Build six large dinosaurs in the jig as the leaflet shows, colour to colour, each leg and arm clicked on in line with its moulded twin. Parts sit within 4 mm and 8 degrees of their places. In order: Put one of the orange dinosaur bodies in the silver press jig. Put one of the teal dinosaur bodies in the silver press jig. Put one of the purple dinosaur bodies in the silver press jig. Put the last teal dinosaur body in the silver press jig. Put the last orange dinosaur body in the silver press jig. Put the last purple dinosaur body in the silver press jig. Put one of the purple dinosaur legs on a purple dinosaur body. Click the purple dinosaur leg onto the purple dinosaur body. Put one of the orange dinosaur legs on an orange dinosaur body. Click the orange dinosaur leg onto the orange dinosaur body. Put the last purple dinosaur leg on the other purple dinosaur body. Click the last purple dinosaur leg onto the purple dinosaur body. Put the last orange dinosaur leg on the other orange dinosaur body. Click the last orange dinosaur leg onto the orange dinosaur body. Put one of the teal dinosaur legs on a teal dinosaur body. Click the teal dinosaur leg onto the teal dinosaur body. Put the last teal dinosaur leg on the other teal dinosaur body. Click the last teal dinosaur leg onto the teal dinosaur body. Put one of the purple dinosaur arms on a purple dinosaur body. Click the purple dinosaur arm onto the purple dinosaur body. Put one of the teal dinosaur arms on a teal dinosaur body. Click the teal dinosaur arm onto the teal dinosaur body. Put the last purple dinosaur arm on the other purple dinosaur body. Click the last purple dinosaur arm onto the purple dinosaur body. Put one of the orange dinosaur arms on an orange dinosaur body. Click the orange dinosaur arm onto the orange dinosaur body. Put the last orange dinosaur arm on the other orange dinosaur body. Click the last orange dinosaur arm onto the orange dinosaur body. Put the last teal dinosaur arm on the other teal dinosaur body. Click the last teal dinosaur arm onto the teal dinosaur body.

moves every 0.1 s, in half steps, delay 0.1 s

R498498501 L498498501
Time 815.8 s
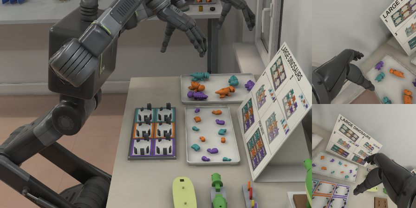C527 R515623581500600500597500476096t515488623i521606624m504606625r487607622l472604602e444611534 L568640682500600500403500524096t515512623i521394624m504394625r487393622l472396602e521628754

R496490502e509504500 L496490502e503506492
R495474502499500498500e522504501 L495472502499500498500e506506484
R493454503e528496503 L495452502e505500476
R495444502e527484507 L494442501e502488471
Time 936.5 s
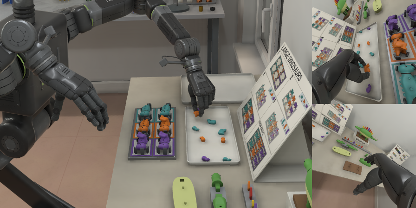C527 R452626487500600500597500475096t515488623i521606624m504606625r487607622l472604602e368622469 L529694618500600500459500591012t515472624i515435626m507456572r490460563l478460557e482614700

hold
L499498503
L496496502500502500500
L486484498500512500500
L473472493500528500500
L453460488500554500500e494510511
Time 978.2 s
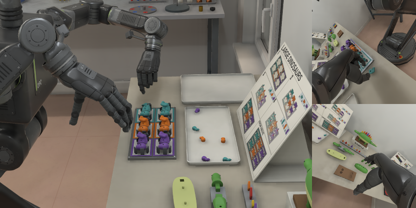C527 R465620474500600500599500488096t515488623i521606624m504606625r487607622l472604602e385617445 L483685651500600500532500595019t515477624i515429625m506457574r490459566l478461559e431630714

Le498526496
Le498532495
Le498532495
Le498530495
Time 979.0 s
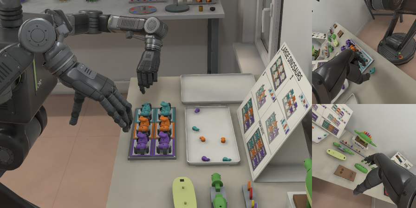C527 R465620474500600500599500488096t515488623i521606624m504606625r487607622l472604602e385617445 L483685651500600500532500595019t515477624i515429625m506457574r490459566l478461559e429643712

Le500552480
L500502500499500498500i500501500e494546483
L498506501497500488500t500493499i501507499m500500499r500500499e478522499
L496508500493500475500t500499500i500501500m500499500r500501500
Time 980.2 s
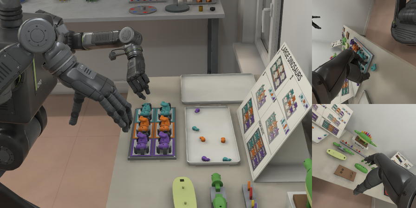C527 R465620474500600500599500488096t515488623i521606624m504606625r487607622l472604602e385617445 L482692650555582481532501595016t515475625i516432625m506457575r490460567l478461559e394664706

L496522502487500456500
L496524502486500460500
L498530501489500470500
L500532500494500481500
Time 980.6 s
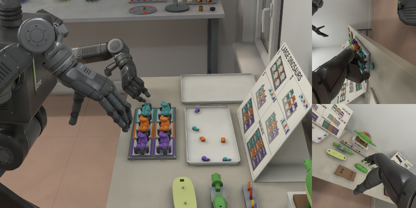C527 R465620474500600500599500488096t515488623i521606624m504606625r487607622l472604602e385617445 L482695650574562475532500595016t515475625i516432625m506457575r490460567l478461559e382673696

L502528499
L502522499499500498500
hold
hold
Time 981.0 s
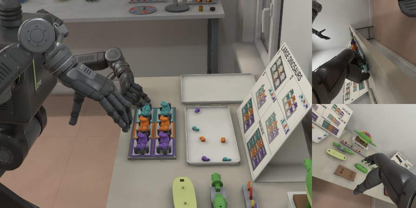C527 R465620474500600500599500488096t515488623i521606624m504606625r487607622l472604602e385617445 L482701650579555473532500595016t515475625i516432625m506457575r490460567l478461559e378677690

hold
Lt500495500i499502501
Lt500494500i499503501
Lt500494500i500505500
Lt500495500i501507500
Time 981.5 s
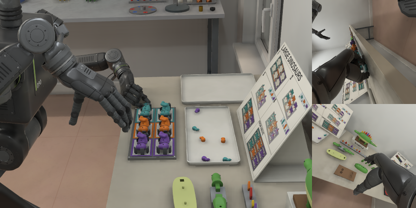C527 R465620474500600500599500488096t515488623i521606624m504606625r487607622l472604602e385617445 L482701650579555473532500595011t515471625i515434626m506457575r490460567l478461559e378677690

Lt500495500i501507500
Lt500497499i500504499m500500499r500500499
Lt501493497i501508497m500500498r500500498l501500499
Lt502488496i502511496m500500497r500500497l501500497
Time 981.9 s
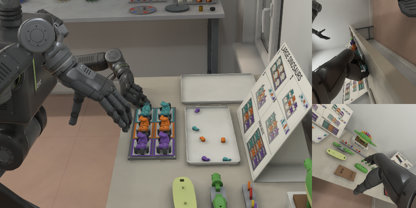C527 R465620473500600500599500488096t515488623i521606624m504606625r487607622l472604602e385617445 L482701650579555473532500595007t515469625i515437626m506456574r490460566l478461559e378677690

Li502511496m500500497r500500497
Li502512496m500500497r500500497l501500497
Lt502488497m500500497r500500497
Lm500500497r500500497l500500498
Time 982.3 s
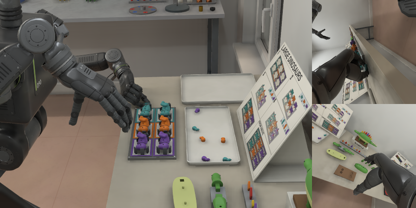C527 R465620473500600500599500488096t515488623i521606624m504606625r487607622l472604602e385617445 L482701650579555473532500595006t515468624i515438625m507456571r490460562l479461556e378677690

Lm500500497r500500497l500500498
hold
L501498502m500500497r500499497l500499498
hold
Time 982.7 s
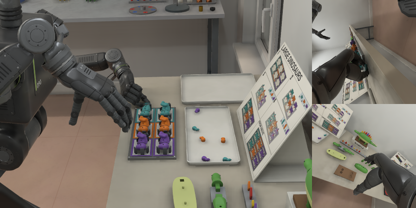C527 R465620473500600500599500488096t515488623i521606624m504606625r487607622l472604602e385617445 L482701650579555473532500595005t515467624i515438625m507456567r490460559l479460553e378677690

L503498501m500500497l500499498
L502498499
L502496499m500499498r500499499l500499499
L502494499
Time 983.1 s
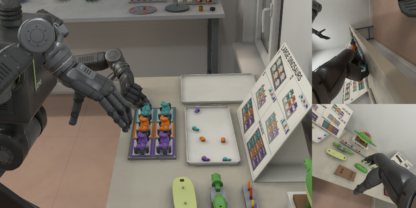C527 R465620474500600500599500488096t515488623i521606624m504606625r487607622l472604602e385617445 L482700650579555473532500595005t515467624i515438625m507456564r490459557l478459551e378677690

L503492501
L503490501m500500499r499499499
L503488501
L502488499
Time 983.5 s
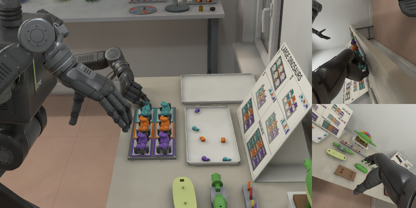C527 R465620474500600500599500488096t515488623i521606624m504606625r487607622l472604602e385617445 L482699650579555473532500595005t515467624i515438625m507455563r490458556l478458551e379677691

L500488500
hold
hold
L503500501
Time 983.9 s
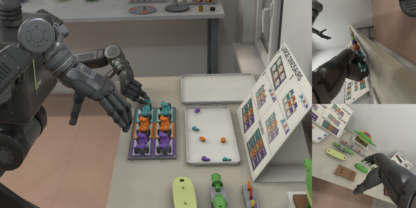C527 R465620474500600500599500488096t515488623i521606624m504606625r487607622l472604602e385617445 L482697650579555473532500595005t515467624i515438625m507455562r489458556l478458551e378676692

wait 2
L503494503502502505500
L503484507506502513500
L507482515510506526500
L510488522514510542500
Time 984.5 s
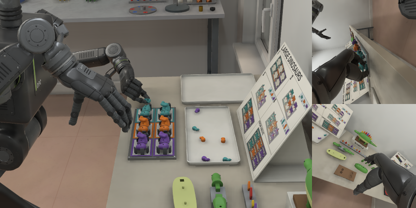C527 R465620473500600500599500488096t515488623i521606624m504606625r487607622l472604602e385617445 L482696651577558473533500594005t515467624i515438625m507455562r489458556l478458551e381675694

L512494526519512551500
L512496526521512552500
L511496524523512551500e603412557
L511494524525512550500
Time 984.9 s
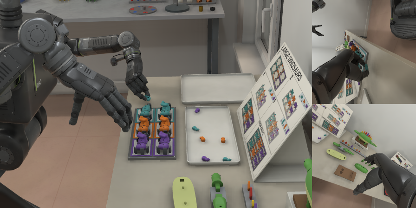C527 R465620474500600500599500488096t515488623i521606624m504606625r487607622l472604602e385617445 L482695656549585478541500591005t515467624i515438625m507455562r489458556l478458551e403658710

L510494526524512548500
L509498525522510545500e588478495
L511498524524510544500e585516475
L511500519527512545500e589530464
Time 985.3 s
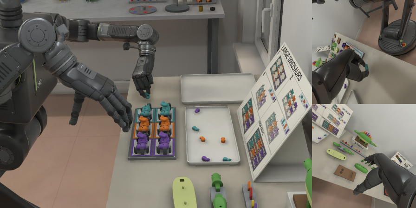C527 R465620474500600500599500488096t515488623i521606624m504606625r487607622l472604602e385616445 L483695662516598491548500588005t515467624i515438625m507455562r489458556l478458551e421651711

L512498521528514547500e591516463
L512500521530514548500e588504462
L511498519531512543500e580492464
L507500516528510538500e568480471
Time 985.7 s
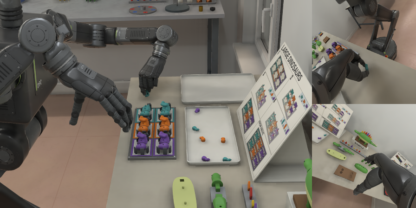C527 R465620474500600500599500488096t515488623i521606624m504606625r487607622l472604602e385617445 L483695666487599508555501584005t515467624i515438625m507455562r489458556l478458551e435652706

L506500513524510533500e560460482
L506502513522508530500e561444484
L505502515524508529500e561440479
L505504515524508529500e562440472
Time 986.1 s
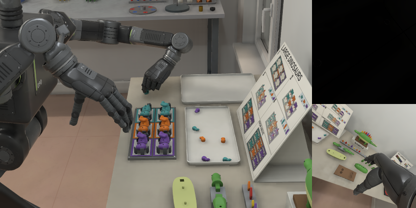C527 R465620474500600500599500488096t515488623i521606624m504606625r487607622l472604602e385616445 L484695671463588528561500579005t515467624i515438625m507455562r489458556l478458551e451642700

L503504516525510531500e564444462
L503504516527510530500e566448452
L504504518527510532500e569452438
L502508519527508532500e569460425
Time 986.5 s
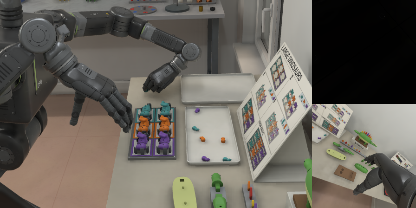C527 R465620474500600500599500488096t515488623i521606624m504606625r487607622l472604602e385617445 L484696674449575543565500576005t515467624i515438625m507455562r489458556l478458551e461634694

L502512519528508529500e562478419
L502516514520506520500e541494435
L499520507
L497514503
